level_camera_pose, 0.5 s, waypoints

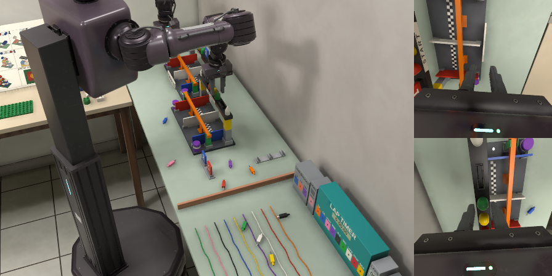R 13 993 1475, 0 100 0, -94 0 -33, 31. L -206 992 1851, 0 100 0, -95 0 -32, 25. Base. Camera 1963, -2 64 77, 100 3 0
R503748619500600500406500467031 L448748713500600500405500468025 B500500500

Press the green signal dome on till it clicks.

R503747619500600500406500467031
